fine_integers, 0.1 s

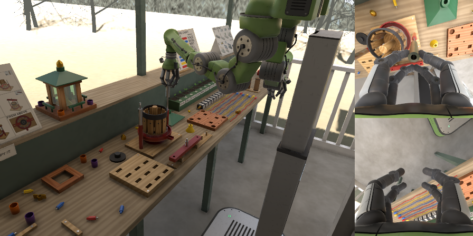R 111 -579 208, 0 0 -100, 57 82 0, 36, tips 19 -26 146, 18 26 146, -18 25 146, -18 -25 146. L 580 -27 325, -1 2 -100, -26 -97 -1, 14, tips 18 15 146, 18 -16 146, -18 -4 146, -18 6 146. Base. Camera -174 1090 785, 47 -76 -44, -84 -55 5
11150,-57917,20769,-9395,-29960,-62,3650,1860,-2628,14620,1842,2622,14637,-1842,2540,14631,-1842,-2542,14637,58020,-2669,32484,-31001,4131,223,1449,1833,1473,14599,1842,-1576,14608,-1842,-393,14553,-1842,629,14568,0,0,0

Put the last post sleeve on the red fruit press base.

11207,-57978,20835,-9396,-29961,-66,3674,1859,-2648,14623,1842,2558,14650,-1842,2573,14639,-1842,-2575,14645,58110,-2650,29804,-31009,4122,187,13,1833,-111,13843,1842,869,13436,-1842,1825,13216,-1842,-1608,13320,-6,-15,-1
